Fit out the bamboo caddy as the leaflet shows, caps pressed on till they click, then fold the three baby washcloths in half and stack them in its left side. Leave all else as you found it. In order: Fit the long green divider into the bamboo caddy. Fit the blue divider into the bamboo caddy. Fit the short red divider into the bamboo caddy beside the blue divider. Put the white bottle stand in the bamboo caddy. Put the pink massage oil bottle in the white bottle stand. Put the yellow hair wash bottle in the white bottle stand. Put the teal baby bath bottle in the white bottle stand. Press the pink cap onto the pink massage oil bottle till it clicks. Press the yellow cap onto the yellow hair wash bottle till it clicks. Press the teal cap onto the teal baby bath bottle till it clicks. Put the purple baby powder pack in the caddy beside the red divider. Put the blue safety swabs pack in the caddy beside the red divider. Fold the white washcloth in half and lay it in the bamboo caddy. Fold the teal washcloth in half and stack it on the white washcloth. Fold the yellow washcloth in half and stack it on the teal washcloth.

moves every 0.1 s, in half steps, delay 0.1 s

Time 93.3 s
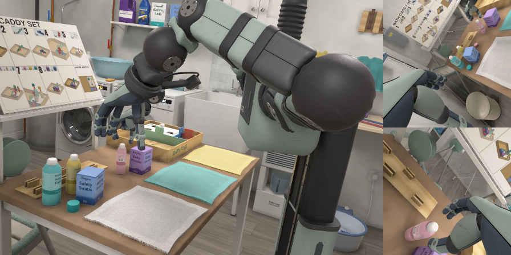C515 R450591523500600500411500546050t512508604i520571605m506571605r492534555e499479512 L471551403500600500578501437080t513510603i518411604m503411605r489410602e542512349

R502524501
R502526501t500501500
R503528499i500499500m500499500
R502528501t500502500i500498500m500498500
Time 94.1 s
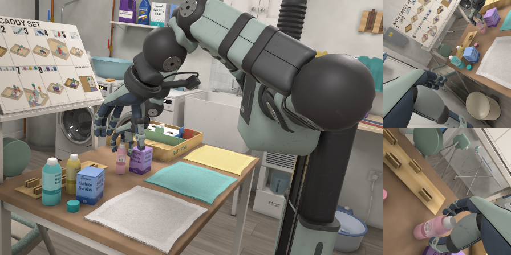C515 R450602523500600499411500545044t513512604i520568605m506569605r492534555e492488511 L471551403500600500578501437080t513510603i518411604m503411605r489410602e542512349

hold
hold
hold
Rt500502500i500498500m500498500
Rt500505500i500495500m500495500
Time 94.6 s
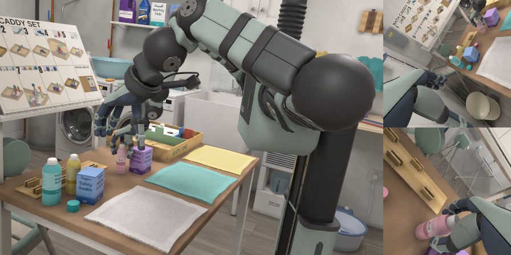C515 R450604523500600499411500545045t512510604i520568605m506569605r492534556e491490511 L471551403500600500578501437080t513510603i518411604m503411605r489410602e542512349

hold
Rt500505500i500495500m500495500
Rt500504500i500495500m500495500
Rt500504500i500495500m500495500
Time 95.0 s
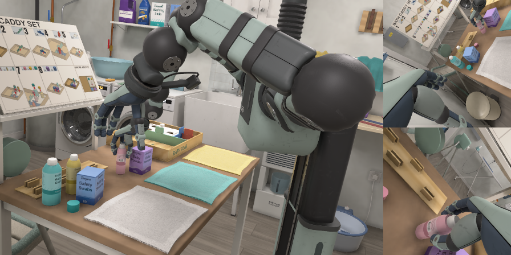C515 R450604523500600499411500545034t513516604i520562605m506563605r492534556e491490511 L471551403500600500578501437080t513510603i518411604m503411605r489410602e542512349

Rt500504500i500495500m500495500
Rt500504500i500495500m500495500
Rt500499500i500499500m500495500
Rt500504499i499498499m500499499
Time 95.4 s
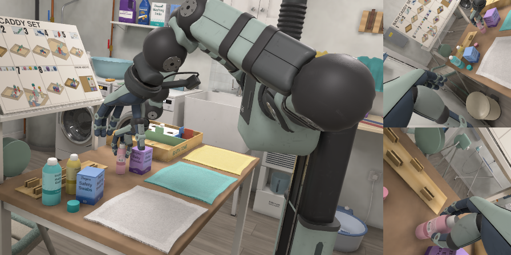C515 R450604523500600499411500545028t513518605i520558606m506558606r492534556e491490511 L471551403500600500578501437080t513510603i518411604m503411605r489410602e542512349

Rt501512497i499495498m500497498r500500498
Rt501517496i499493498m499495498
Rt501513498i499494499m499495499r500500497
Rt501512498i499493499
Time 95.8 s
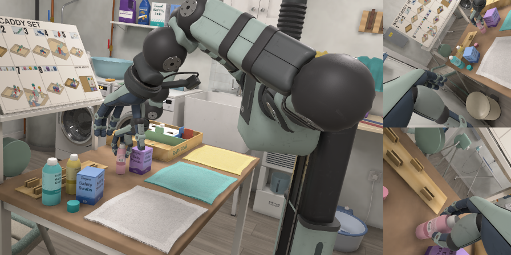C515 R450604523500600499411500545026t512519604i520558605m505557605r492534554e491490511 L471551403500600500578500437080t513510603i518411604m503411605r489410602e542512349

Rm500495498r500500498
Rt501512497m500494498r500500498
Rt501513497r500500498
Ri499492498r500500498
R503492502t501514497r500500498
R503484502r500501498
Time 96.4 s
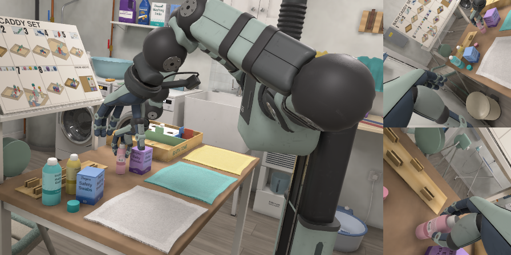C515 R450604523500600499411500545026t512519604i520558606m505557605r492534551e491490511 L471551403500600500578501437080t513510603i518411604m503411605r489410602e542512349

R502478501r500501498
R501472503t501515496r500501498
R499462506t501516496i499491498m500493498
R499454509500502500500m500493497r500501499
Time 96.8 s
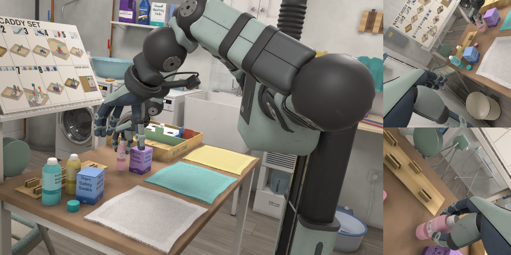C515 R450600523500600499411500545026t512519604i520558605m505557605r492535548e493486512 L471551403500600500578500437080t513510603i518411604m503411605r489410602e542512349

R499446513
R499442518500502500500
R500442528500504500500
R504448537
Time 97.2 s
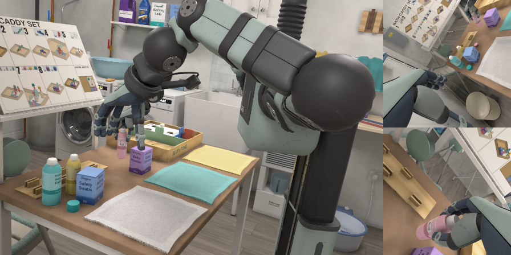C515 R449589525500600500411500546025t512520604i520558606m505557605r492536547e500477515 L471551403500600500578501437080t513510603i518411604m503411605r489410602e542512349

R513464557502504501500
R522480576500504500500
R527490588500504500500
R529496589500504500500
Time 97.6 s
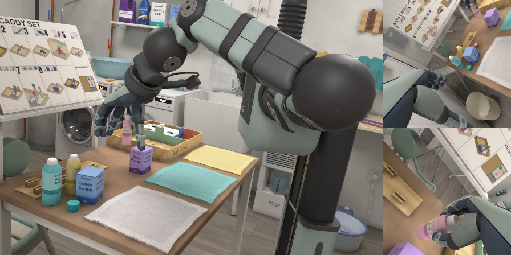C515 R451581537500600500413500549025t512520604i520558606m505557605r492536547e505470523 L471551403500600500578501437080t513510603i518411604m503411605r489410602e542512349

R530498587500504500500
R531500586500504500500
R532500587500504500500
R530498587500504500500
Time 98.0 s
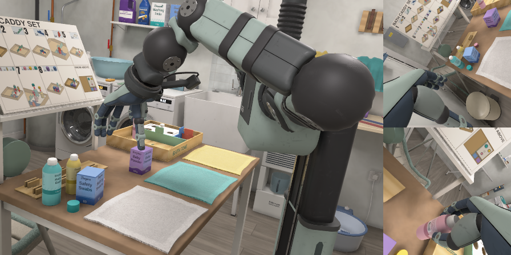C515 R457581556500600500414500551025t512520604i520558606m505557605r492536547e508469538 L471551403500600500578501437080t513510603i518411604m503411605r489410602e542512349

R530500587500506500500
R530500587
R531500586500504500500
R531498586500504500500
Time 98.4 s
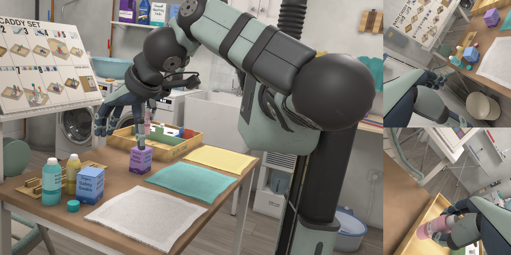C515 R463581574500600500416500554025t512520604i520558606m505557605r492536547e514469553 L471551403500600500578501437080t513510603i518411604m503411605r489410602e542512349

R531498586502504501500t502517496
R531498586502504501500
R531498586500506500500
R531500586e506514525
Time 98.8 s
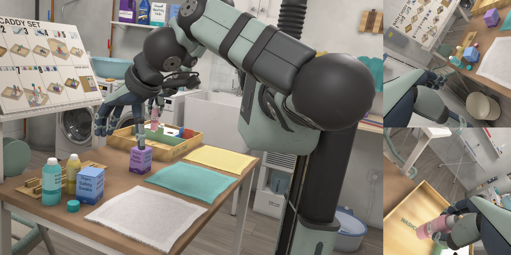C515 R469581593500600500417500556025t512520604i520558606m505557605r492536547e521471565 L471551403500600500578501437080t513510603i518411604m503411605r489410602e542512349

R531500581500504500500e494514515
R529500577e489516514
R528500575e498520522
R529500573500502500500e512520530
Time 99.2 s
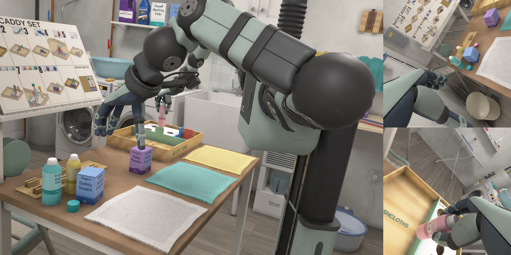C515 R476581611500600500419500559025t512520605i520558606m505557605r492536547e522474570 L471551403500600500578500437080t513510603i518411604m503411605r489410602e542512349

R530500571
R529500568502502501500
R526508562
R521518552
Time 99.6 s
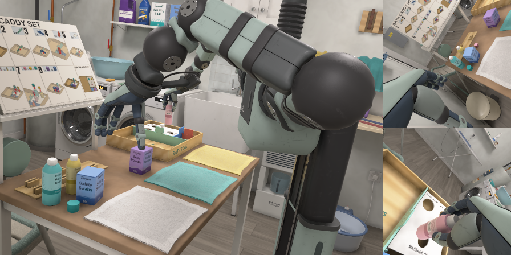C515 R481582627500600500420500560025t512520605i520558606m505557605r492536547e525479577 L471551403500600500578500437080t513510603i518411604m503411605r489410602e542512349

R514526531
R508530514500502500500
R503530502
R503526499
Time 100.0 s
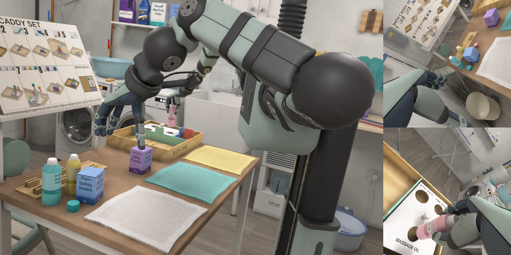C515 R484587635500600500420500560025t512520605i520558606m505557605r492536547e526485583 L471551403500600500578500437080t513510603i518411604m503411605r489410602e542512349

R502520497
R501516498
Ri498490497m500494498
hold
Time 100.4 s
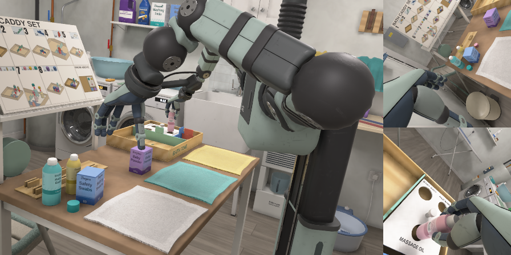C515 R484593635500600500420500561025t512520605i520558606m505557605r492536547e526489585 L471551403500600500578500437080t513510603i518411604m503411605r489410602e542512349

hold
hold
R504498498
hold
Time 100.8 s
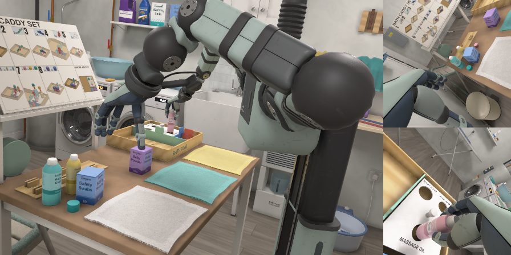C515 R484593635500600500420500561025t512520605i519558605m505557605r492536547e526489585 L471551403500600500578500437080t513510603i518411604m503411605r489410602e542512349

hold
R502500497497500501500
R502502497
R504502498496500502500
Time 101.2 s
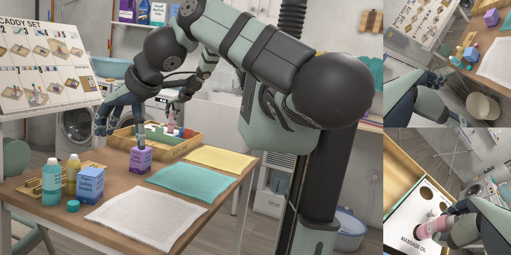C515 R484593634500600499420500561025t512520605i519558605m505557605r492536547e526489585 L471551403500600500578500437080t513510603i518411604m503411605r489410602e542512349

R504502498
R504502498
R502502497
R501504498
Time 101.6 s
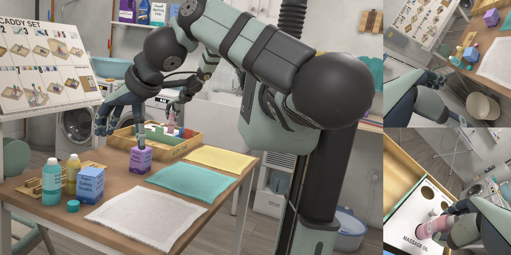C515 R485594634499600498420500561025t512520605i519558605m505557605r492536547e527490586 L471551403500600500578500437080t513510603i518411604m503411605r489410602e542512349

R501506498
R501508498
R503508499
R503508499
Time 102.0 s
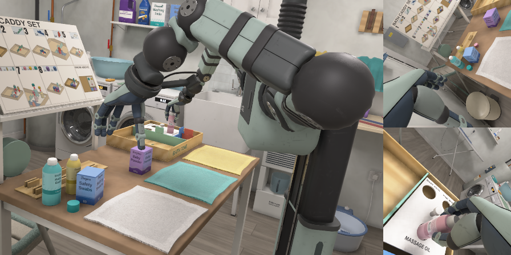C515 R484596634499600498420500561025t512520605i519558605m505557605r492536547e526491586 L471551403500600500578500437080t513510603i518411604m503411605r489410602e542512349

R503508499
R503508499
R501508498
R501508498
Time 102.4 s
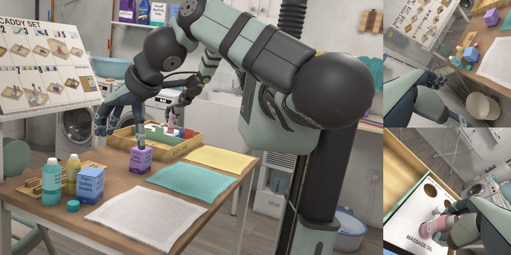C515 R485599634499600498420500561025t512520605i519558605m505557605r492536547e526493587 L471551403500600500578500437080t513510603i518411604m503411605r489410602e542512349

R503508499
R503510499
R503510499
R501508498
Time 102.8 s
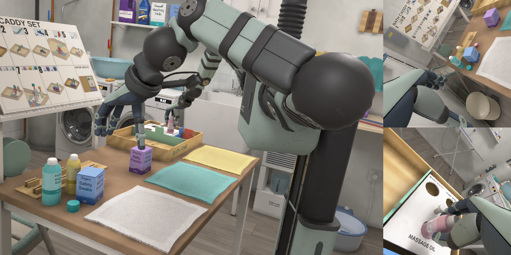C515 R485601634499600498421500561025t512520605i519558605m505557605r492536547e526495588 L471551403500600500578500437080t513510603i518411604m503411605r489410602e542512349

R501506498
R503504499
R503504499
hold
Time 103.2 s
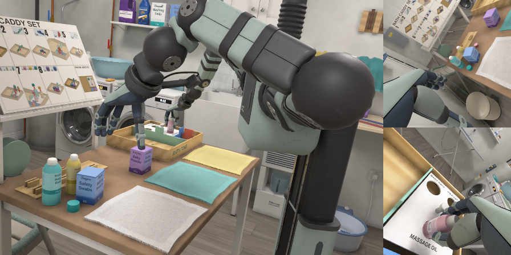C515 R485602634499600498420500561025t512520605i519558605m505557605r492536547e526496589 L471551403500600500578500437080t513510603i518411604m503411605r489410602e542512349

R503498499
hold
hold
hold
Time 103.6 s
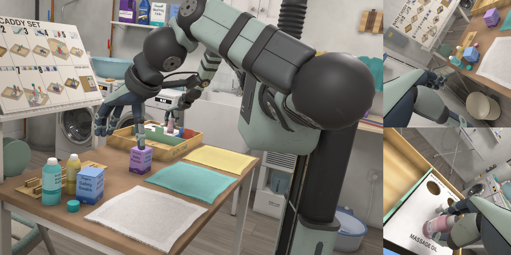C515 R484602634499600498420500561025t512520605i519558605m505557605r492536547e526496589 L471551403500600500578500437080t513510603i518411604m503411605r489410602e542512349

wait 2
R501500498t501515496i499491498m500495499
R502500497t501507498i500496499m500498499
Rt500499500i500501500m500500499
Rm500501500
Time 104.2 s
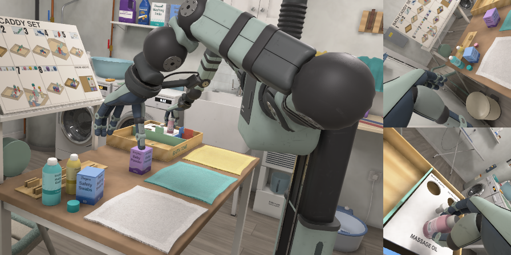C515 R485602634499600498420500561026t512519604i520558605m505557605r492536547e526496589 L471551403500600500578500437080t513510603i518411604m503411605r489410602e542512349

hold
Rt500499500i500501500m500501500
Rt500498500i500502500m500502500
Rt501495500i500506500m500506500r500499501
Rt501493500i500508500m500509500r500499504
Ri500507500r500499504
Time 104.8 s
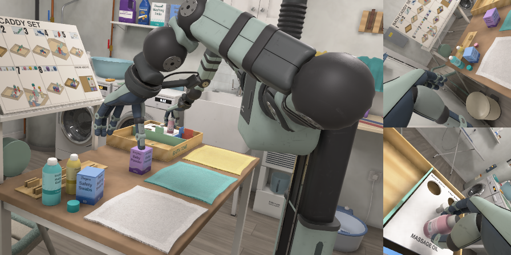C515 R485603634499600498420500561033t512516605i520562605m505561605r492536547e526496589 L471551403500600500578500437080t513510603i518411604m503411605r489410602e542512349

Rr500499505
Rr500499504
Rr500499504
hold
